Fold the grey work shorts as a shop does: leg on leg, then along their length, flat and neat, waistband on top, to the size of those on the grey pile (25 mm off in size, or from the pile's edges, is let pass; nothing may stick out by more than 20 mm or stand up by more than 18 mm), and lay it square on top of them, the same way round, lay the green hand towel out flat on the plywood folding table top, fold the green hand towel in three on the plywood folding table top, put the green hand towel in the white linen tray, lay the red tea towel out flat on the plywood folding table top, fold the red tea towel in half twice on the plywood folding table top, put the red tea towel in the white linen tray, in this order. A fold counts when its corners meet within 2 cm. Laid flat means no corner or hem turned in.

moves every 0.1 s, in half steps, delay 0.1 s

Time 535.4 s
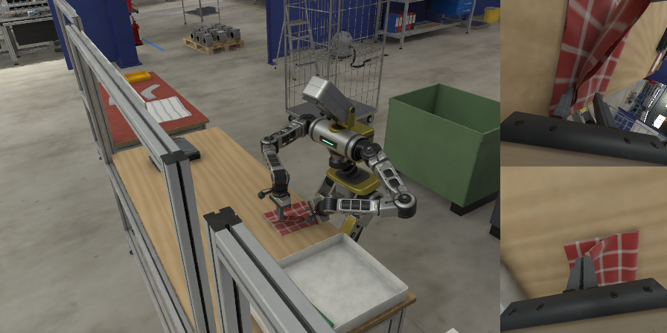C530 R521778603500600500452500588002e513724675 L554787619466570563466428561027e642738566

L501508498500500500493
L501506498
L502506497500500500494
L503506495
L503504492500500500496
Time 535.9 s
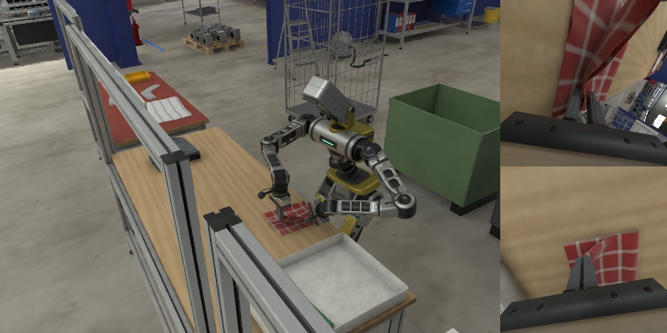C530 R521778603500600500452500588002e513724675 L555789619466569564467428561013e642739566

L502504494
L503504495500500500491
L503504495
L502504497
L501502498
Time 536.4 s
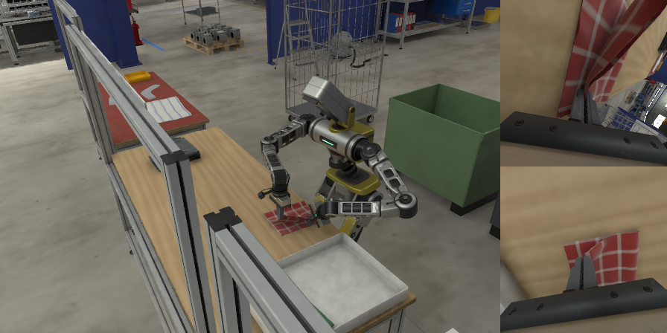C530 R521778603500600500452500588002e513724675 L555790617466569564467428561003e643739566

hold
hold
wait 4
R499506494 L501500498
R500512490 L503500495
R501516488 L505500493499500502500
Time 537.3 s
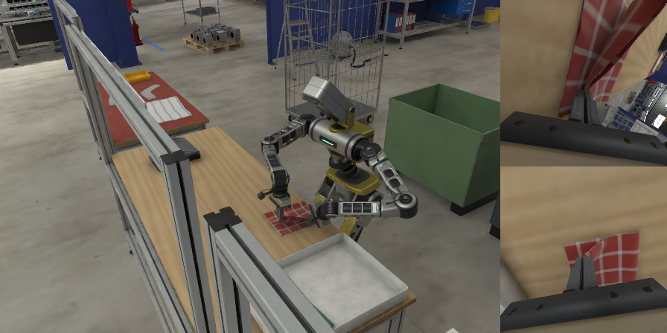C530 R521779602500600500452500588002e513724674 L556791617466569564467428561003e643739566

R501516491 L503498495
R501516491 L502498497
R500516490 L503498495
R500516490 L503500495
R500516493498500499500 L503500495
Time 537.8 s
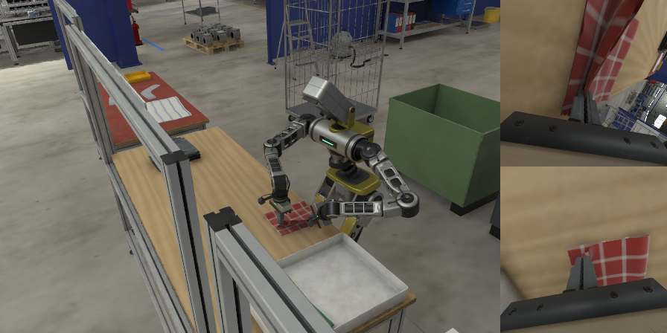C530 R521783599500600500452500588002e516726672 L557790615466570563467428561003e645738566

R499518494 L502500497
R499518494 L502500497
R500518493 L502500497
R500518493 L502500497
R498518496 L502500497
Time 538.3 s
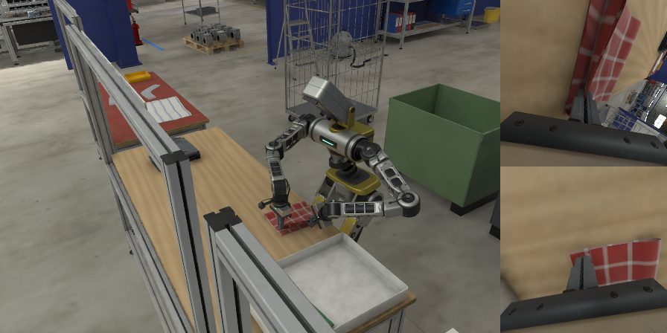C530 R521788598501600499452501588002e519728670 L557790614466570563467428561003e645738566

R498516496
R498510496 L503502499
hold
hold
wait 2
R499500497500502500506 L499496504500500500510
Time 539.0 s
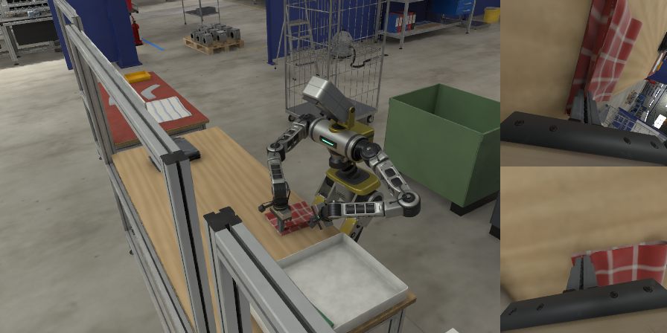C530 R521791597501600500452501588002e520730669 L557790614466570563467428561003e646738566

R500500493502502501513 L497492508500500500517
R505500489 L496490509
R508500488500500500516 L497492508500502500510e492496497
R507500490 L497492505e495494497
R505498489 L498494499e497492498
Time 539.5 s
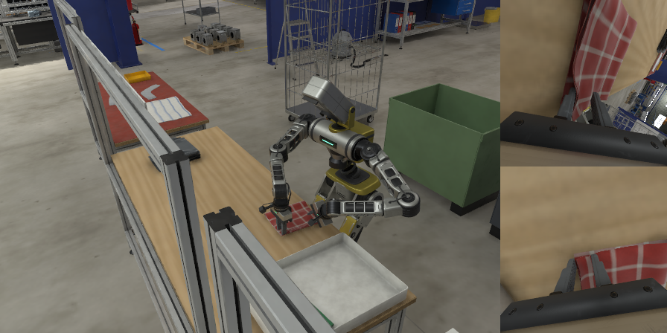C530 R522791595500600500453500588029e524730667 L557789615466569563467428561029e645737566

R503498492 L503494495e503492499
R502500497 L507496490e509494501
R501500498 L508498491e511498502
R500498500501500503503 L510500490
L510500490
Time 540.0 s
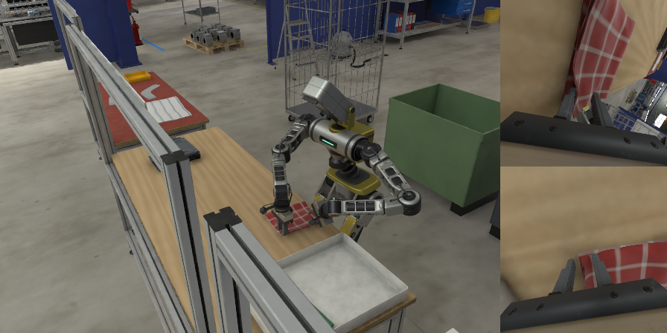C530 R523791593501600500453500588031e526730665 L558787614466570563468428562030e646736566

R500498500500500500500 L508500488
R500498500 L507500490
L508500491
R500498500 L510500490
R500498500 L508500488
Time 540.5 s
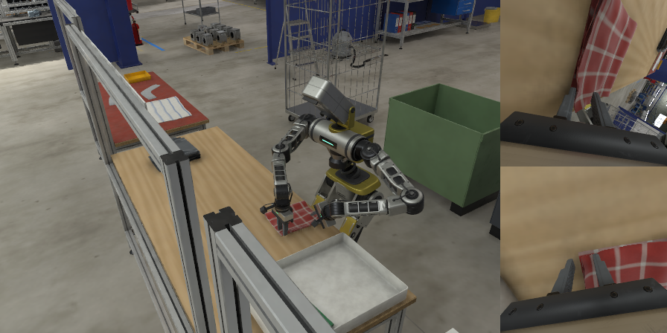C530 R523790593500600500453500588034e526730665 L560787611466569563468428561030e649734567

R500498500 L507500490
R500498500 L508500491
R500498500 L510500490
R500498500 L508500488
hold
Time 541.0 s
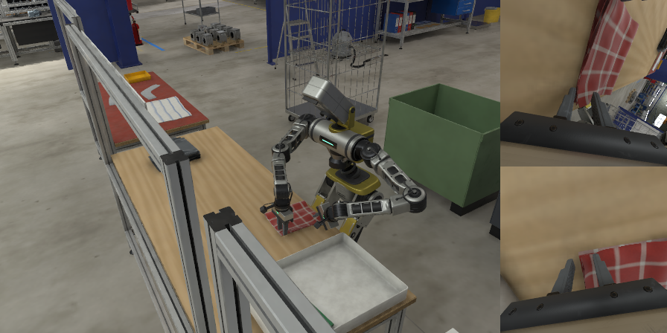C530 R523790593500600500453500588034e526729665 L563787608466569563467428561030e651733567

L501500498
hold
hold
R500498500500500500497 L503492502490500493497
R500494500 L507484505479500488500
R500492500 L505480506471500485500
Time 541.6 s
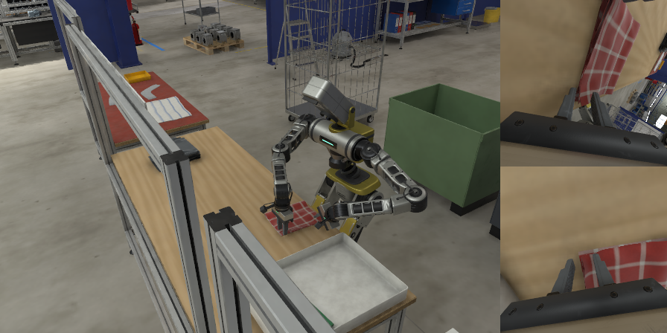C530 R523789593500600500453500588031e526729665 L564787608468572561466431563027e652732567

R500494500500498500495 L507482507470498484495
L507486505470498484500
R503498499 L507490505468500483496
L505494506469500481500
R501498498498500499496 L504498508469500481496
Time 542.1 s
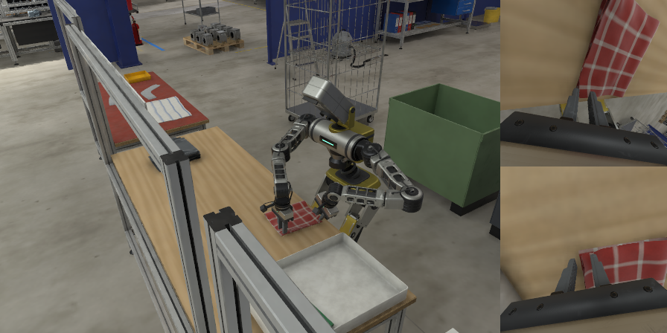C530 R523788593500600500452500588026e526728665 L566782609480590537457457580018e645731565

R501500498 L503502509468500483500
R503502499500500500497 L502506511468500483496e424500494
R504502498 L501512513469500481500
R504502498 L501512513472500484500
L500508507482500490500
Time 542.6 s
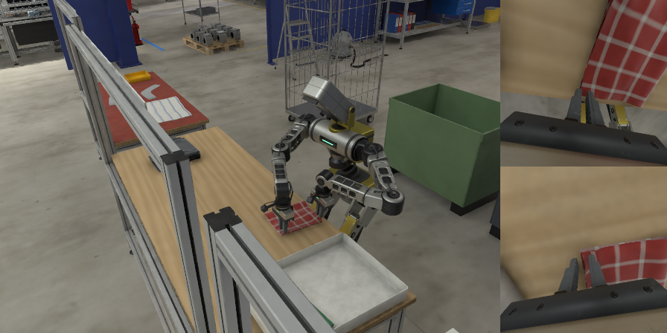C530 R524788593500600500452500588019e526728665 L566783612496600508452491587009e625733563

R501502498
hold
R500500500
hold
R500500500 L500504500
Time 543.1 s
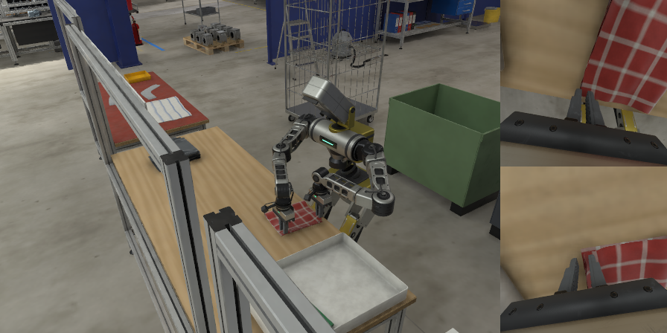C530 R524789593500600500452500588019e527729665 L566784613500600500452500588009e619733564

R500502500 L500506500
R500504500 L502508501
R500504500 L502508501
R501504498 L500508500
L500508500
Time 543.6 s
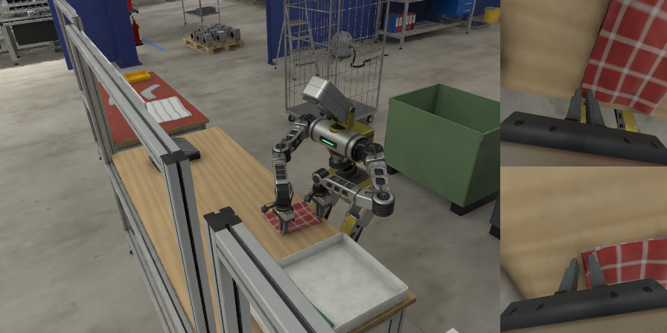C530 R524789593500600500452500588019e527729665 L566786613500600500452500588009e620734564

R500502500 L500508500
R500504500 L500506500
L501506498499502502500
R501504498 L501508498
R501504498 L500508500500500500500
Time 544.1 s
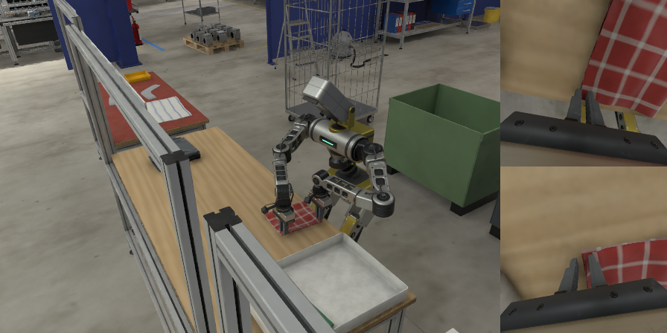C530 R524790592500600500452500588019e527729664 L566788612500600500453500588009e620735564

R500504500 L500506500
R500504500 L500506500
R501504498 L501508498
R501504498 L501508498
R500504500 L500508500
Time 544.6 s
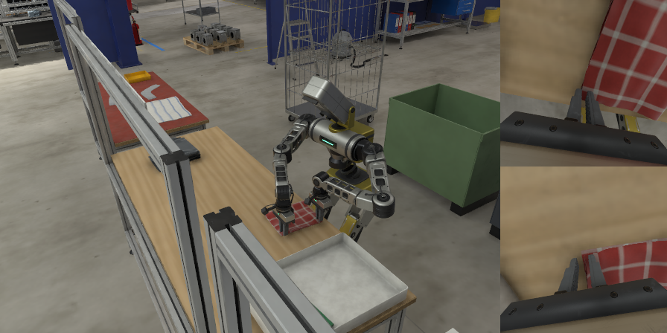C530 R524791592500600500452500588019e528730664 L567790612500600500453500588009e620736564

R500504500 L500508500
R500504500 L500508500
R500506500 L500506500
R500506500 L500506500
R500506500 L500508500
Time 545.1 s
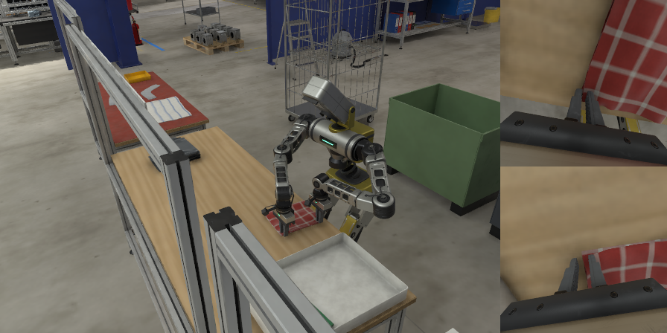C530 R524792592500600500452500588019e528730664 L567792612500600500453500588009e621737564

R500506500 L500508500
R500508500 L500508500
R500510500 L501512498
R500500500 L500500500500500500500
hold
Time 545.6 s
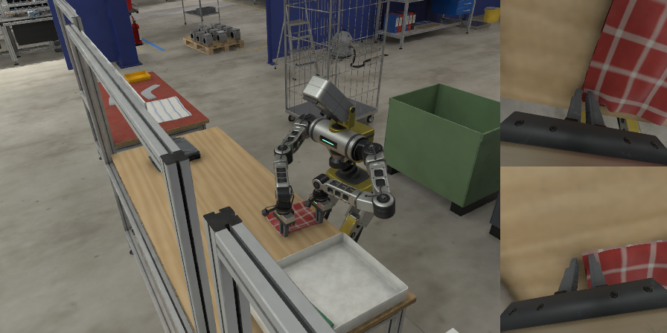C530 R524793592500600500452500588019e529731664 L567793612499600500453499588009e621737564

hold
R500502500 L501502498
hold
hold
R500492500 L500492500
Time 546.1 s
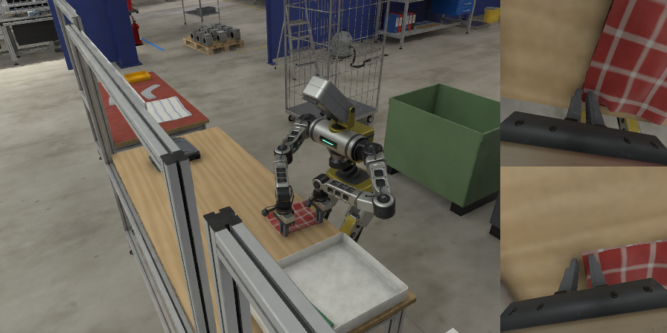C530 R524793592500600500452500588019e529731664 L567793612499600500453499588009e621737564

R500482500500502500500 L501480498499500497500
R497478501 L500476500
R499478502500500500506 L499476502498500499509
R501476503 L497476501
R499476504500500500512 L496476499500500500510
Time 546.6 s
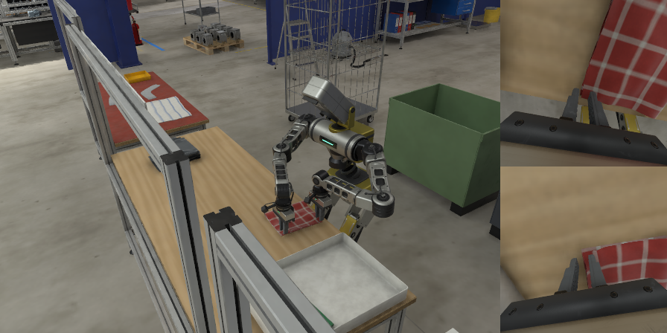C530 R524788592500600500453500588025e527729664 L567787612501600499453501588018e620735564

R496478509 L493478500
R494480513500500500506 L489482502500500500510
R493480514 L486484503
R495484514 L486486503
R499490509 L492492502
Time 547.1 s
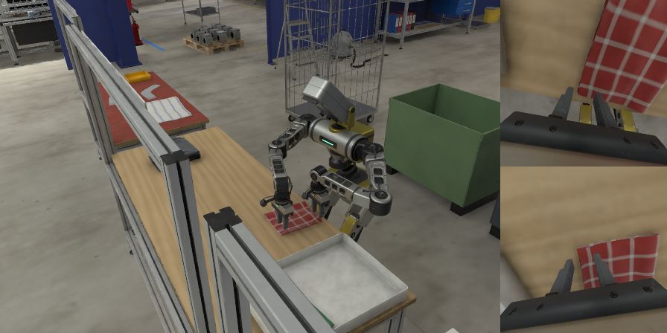C530 R523782595500600500453500588037e522725667 L564782613500600500453501588038e617733564

hold
R500500500
hold
hold
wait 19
R490496525 L485494529500500500497
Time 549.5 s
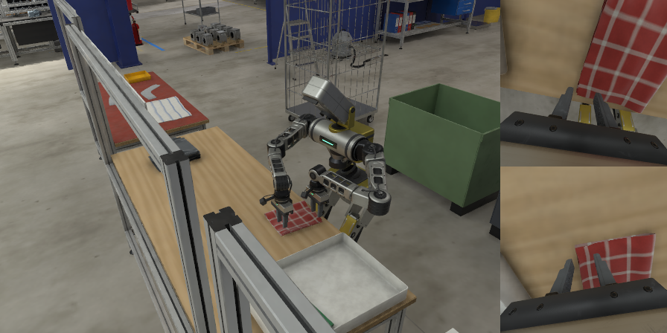C530 R523781596500600500453500588037e521725668 L563781613500600500453501588038e616733564

R479494551500500500497 L470490557
R473494564 L464492567
R476496566501500498497 L465498566
R478502567503504499500 L468504565502502501500
R475510568503506499500 L468510565502506501497
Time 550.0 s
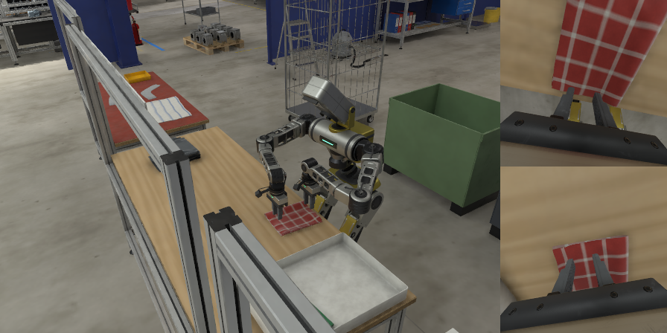C530 R518780609500600499453500588033e508725680 L556780626501600499453501588035e598734569

R476520566501508498500 L469520563500508500500
R478524560501508498500 L473524557502508501500
R488518535 L485516533
R498506511 L496506509
L500502500500500500500
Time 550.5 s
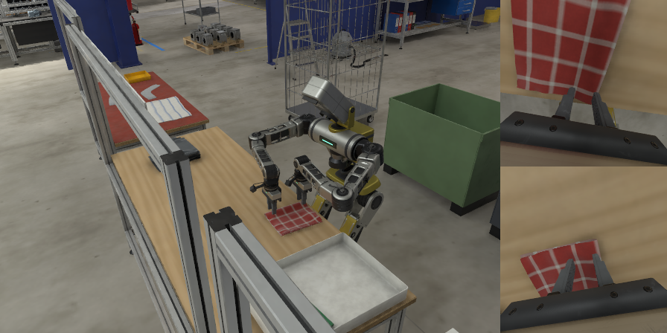C530 R512784625500600500458500591033e498727695 L549784641500600500458500591032e584737579

L500500500
hold
hold
R500506500 L501506498
R500514500 L501514498500502500500
R500518500499502502500 L500516500
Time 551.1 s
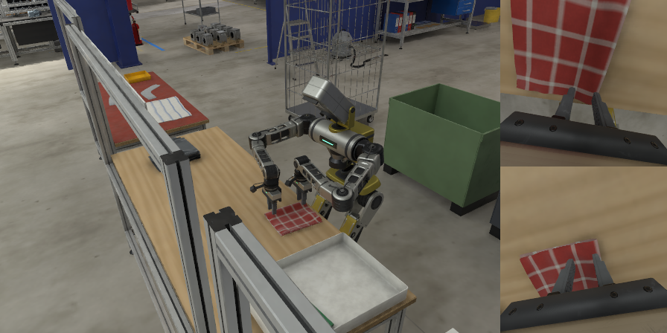C530 R512785625500600500458500591033e498727695 L549785641500600500458500591032e584738579

R500516500 L500514500
L500508500
hold
R500500500
L500500500
hold
R500502500 L500504500
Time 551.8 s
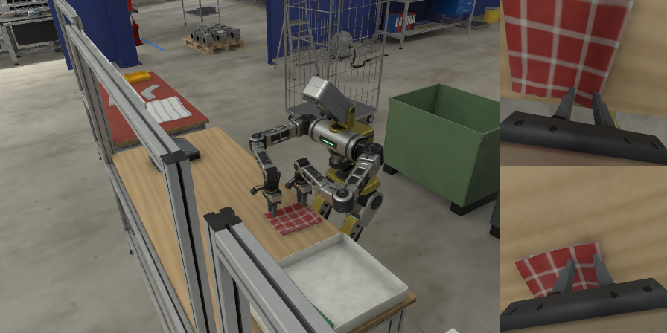C530 R512788625500600500459500591033e498729695 L549788641500600500459500591032e584739579

R500506500 L500506500
R500508500 L500506500
R500506500 L500506500
R500506500500498500500 L500506500
R500506500 L500508500
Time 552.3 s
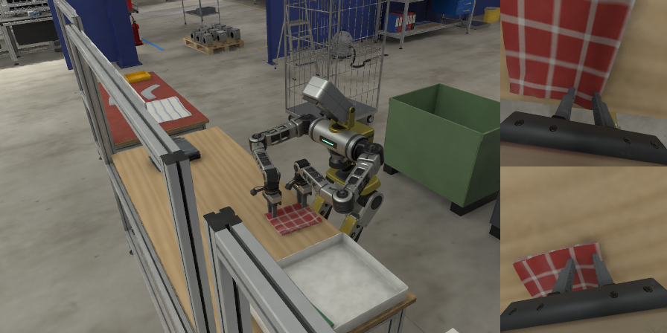C530 R512789625500600500459500591033e498729695 L549789641500600500459500591032e584740579

R500506500 L500508500
R500506500 L500506500
R500506500 L500506500
R500506500 L500506500
R500508500 L500506500
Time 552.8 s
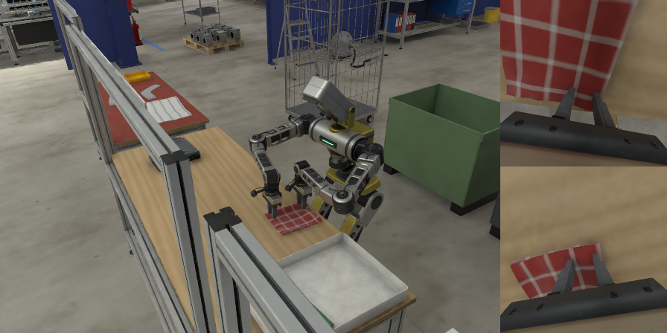C530 R512791625500600500458500591033e498730695 L549791641500600500459500591032e585741579

R500508500 L500506500
R500506500 L500506500
R500506500 L500506500499500502500
R500508500500500500497 L500508500
R500510500 L500508500
